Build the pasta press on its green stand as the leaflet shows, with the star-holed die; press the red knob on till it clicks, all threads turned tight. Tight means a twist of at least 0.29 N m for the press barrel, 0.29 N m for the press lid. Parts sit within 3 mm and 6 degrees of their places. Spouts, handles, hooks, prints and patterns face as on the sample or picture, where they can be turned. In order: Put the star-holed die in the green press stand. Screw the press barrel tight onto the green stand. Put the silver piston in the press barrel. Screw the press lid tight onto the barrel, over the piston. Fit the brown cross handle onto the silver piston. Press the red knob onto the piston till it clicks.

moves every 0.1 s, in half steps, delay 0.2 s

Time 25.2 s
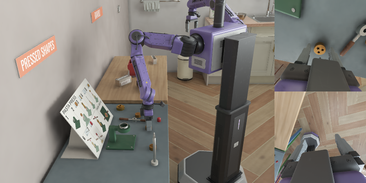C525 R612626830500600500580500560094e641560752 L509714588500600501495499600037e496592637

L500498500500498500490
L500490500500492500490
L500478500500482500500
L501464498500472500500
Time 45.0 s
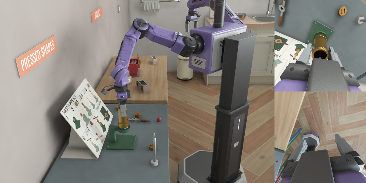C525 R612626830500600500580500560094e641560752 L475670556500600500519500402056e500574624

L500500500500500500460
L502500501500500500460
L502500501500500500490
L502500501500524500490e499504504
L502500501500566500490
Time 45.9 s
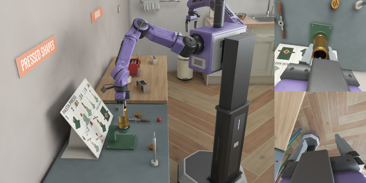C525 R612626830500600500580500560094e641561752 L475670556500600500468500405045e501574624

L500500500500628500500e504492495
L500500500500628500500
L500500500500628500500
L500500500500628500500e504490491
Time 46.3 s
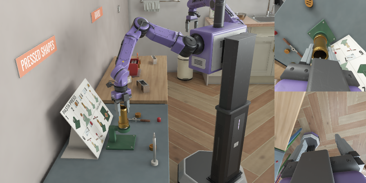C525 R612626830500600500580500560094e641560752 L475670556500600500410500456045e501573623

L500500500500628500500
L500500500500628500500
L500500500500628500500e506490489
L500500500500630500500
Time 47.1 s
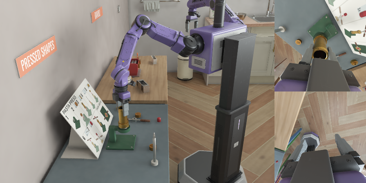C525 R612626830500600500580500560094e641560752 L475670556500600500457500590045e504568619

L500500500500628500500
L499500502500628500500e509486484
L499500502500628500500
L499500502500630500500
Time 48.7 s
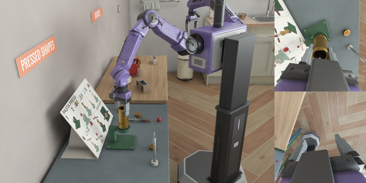C525 R612626830500600500580500560094e641560752 L475671556500600500581500441045e512559605

hold
hold
hold
L501500498500492500500
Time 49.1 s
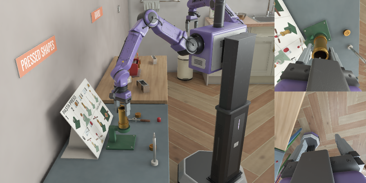C525 R612626830500600500580500560094e641560752 L475671556500600500581500441056e512559605

L501500498500454500500
L500498500500414500500
L500498500500382500500
L500500500500374500500e479518532
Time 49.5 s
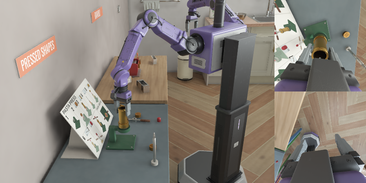C525 R612626830500600500580500560094e641560752 L475671556500600500592500461056e511560607

L500500500500372500500
L500500500500372500500
L500500500500372500500
L500500500500372500500e484518525
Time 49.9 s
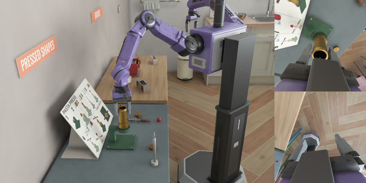C525 R612626830500600500580500560094e641560752 L475671556500600500593500537056e508563612

L500500500500372500500
L500500500500372500500
L500500500500372500500
L500500500500372500500e489518519
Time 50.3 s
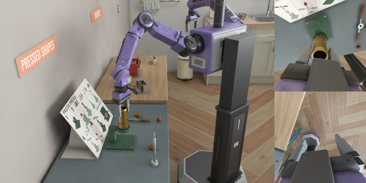C525 R612626830500600500580500560094e641560752 L475671556500600500539500592056e505566616

L500498500500372500500
L500498500500372500500
L500500500502372501500
L500500500500372500500e490516513
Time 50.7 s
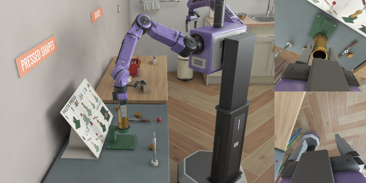C525 R612626830500600500580500560094e641561752 L475671556500600500462500593056e503568619

L501500498500372500500
L500500500500372500500
L500500500500372500500e493512510
L502500501500372500500
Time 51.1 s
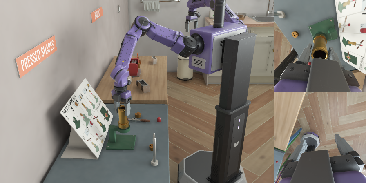C525 R612626830500600500580500560094e641561752 L475671556500600500408500539056e502571621

L501500498500372500500
L500500500500372500500e496510509
L500500500500372500500
L500500500500372500500
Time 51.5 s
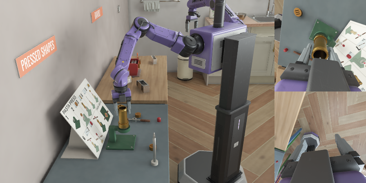C525 R612626830500600500580500560094e641560752 L475671556500600500408500462056e501573623

L500500500499372502500e497506508
L500500500499372502500
L500500500500372500500e496510509
L500500500500378500500
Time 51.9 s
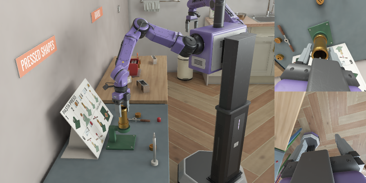C525 R612626830500600500580500560094e641560752 L475671556500600500462500407056e500574624

L500500500500416500500
L500500500500458500500
hold
hold
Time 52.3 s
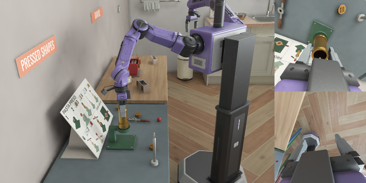C525 R612626830500600500580500560094e641560752 L475671556500600500518500402056e500575625

hold
L500498500500500500460
L500498500500500500460
L500500500500500500460
L500500500500500500490
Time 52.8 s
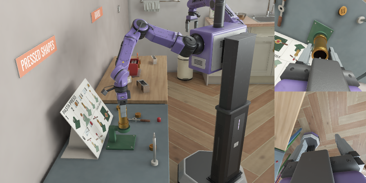C525 R612626830500600500580500560094e641560752 L475671556500600500518500402044e500575625

L500500500500524500490
L500500500500566500490e500498500
L500500500500604500500
L500500500500622500500
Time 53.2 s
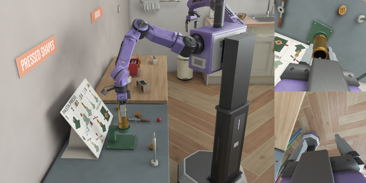C525 R612626830500600500580500560094e641560752 L475671556500600500504500400045e500575624

L500500500500628500500e502496497
L500500500500628500500
L500500500500628500500
L500500500500628500500
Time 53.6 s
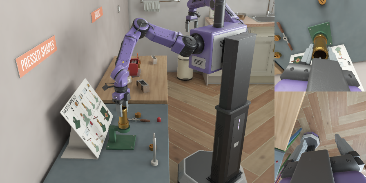C525 R612626830500600500580500560094e641560752 L475671556500600500434500425045e500574624

L500500500500628500500e505490494
L500500500500628500500
L500500500500628500500e504494495
L500500500500630500500
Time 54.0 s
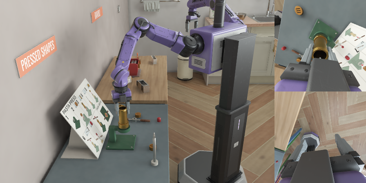C525 R612626830500600500580500560094e641560752 L475671556500600500400500494045e501572622

L500500500500630500500
L500500500500628500500e506488489
L500500500500628500500
L500500500500628500500
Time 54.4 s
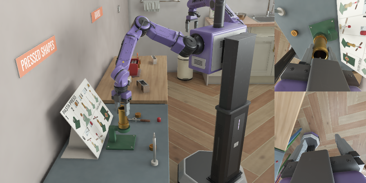C525 R612626830500600500580500560094e641561752 L475671556500600500426500567045e502570620

L500500500500628500500e508488486
L500500500500628500500
L500500500500628500500
L499500502500628500500
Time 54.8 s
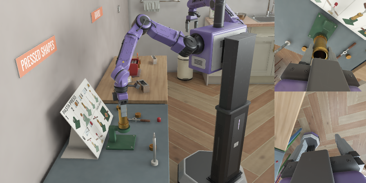C525 R612626830500600500580500560094e641560752 L475671556500600500505500600045e504568618

L499500502500628500500e509486484
L499500502500628500500
L499500502500628500500
L499500502500628500500
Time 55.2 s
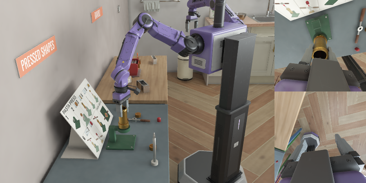C525 R612626830500600500580500560094e641560752 L475671556500600500567500574045e506565615

L500500500500630500500e517486477
L500500500500630500500
L499500502500628500500
L500500503500628500500
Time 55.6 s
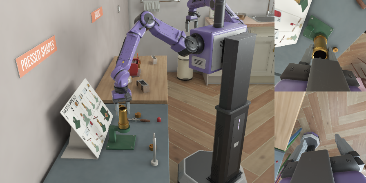C525 R612626830500600500580500560094e641561752 L475671556500600500600500504045e509562610

L500500503500604500500e514488478
L502500501500564500500
hold
hold
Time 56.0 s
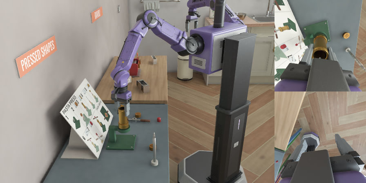C525 R612626830500600500580500560094e641560752 L475671556500600500582500443045e511560606

hold
hold
L500500503500498500511
hold
hold
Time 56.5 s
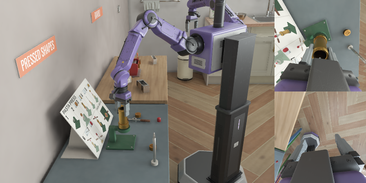C525 R612626830500600500580500560094e641560752 L475671556500600500581500441050e511560606

L501498498500500500500
L500500497500478500500
L501500498500436500500
L500500500500396500500
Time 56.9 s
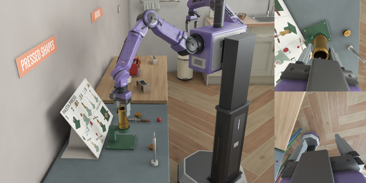C525 R612626830500600500580500560094e641560752 L475671556500600500582500443056e511560606

L499500502500376500500e480516530
L499500502500372500500
L500500500500372500500
L500500500500372500500
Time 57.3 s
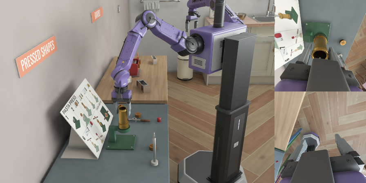C525 R612626830500600500580500560094e641560752 L475671556500600500600500508056e508563611

L501500498500372500500e484518525
L500500500500372500500
L500498500500372500500
L500498500500372500500
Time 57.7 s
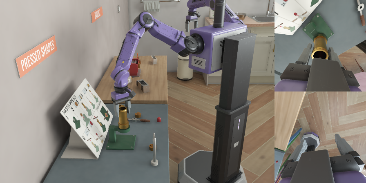C525 R612626830500600500580500560094e641560752 L475672556500600500572500570056e505565615

L500498500500372500500e489516519
L500500500500372500500
L500500500500372500500
L500500500502372501500e492514514
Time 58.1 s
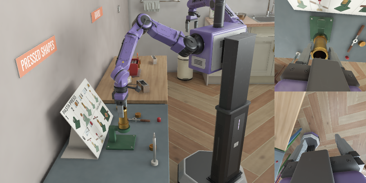C525 R612626830500600500580500560094e641560752 L475671556500600500501500600056e504568618

L500500500502372501500
L500500500500372500500
L500500500500372500500
L500500500500372500500e493512512
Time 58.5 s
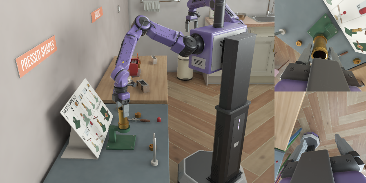C525 R612626830500600500580500560094e641560752 L475671556500600500430500571056e502571621

L502500501500372500500
L502500501500372500500
L500500500500372500500
L501500498500372500500e494512508
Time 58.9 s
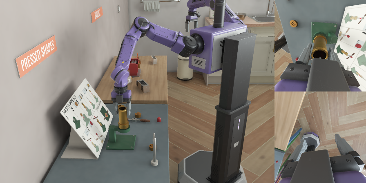C525 R612626830500600500580500560094e641560752 L475671556500600500400500500056e501572622

L501500498500372500500
L501500498500372500500
L500500500500372500500e497508508
L500500500500372500500
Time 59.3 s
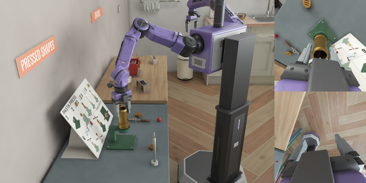C525 R612626830500600500580500560094e641560752 L475671556500600500429500429056e500574624

L500500500500372500500
L500498500500396500500
L500498500500438500500
hold
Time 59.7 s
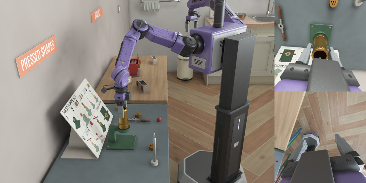C525 R612626830500600500580500560094e641560752 L475672556500600500500500400056e500575624

L500500500
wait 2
L500500500500500500460
L500500500500500500460
L500500500500500500460
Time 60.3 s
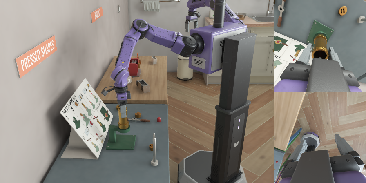C525 R612626830500600500580500560094e641560752 L475671556500600500518500402056e500575624

L500500500500500500490
L500500500500524500490e499504504
L500500500500566500490
L500500500500604500500
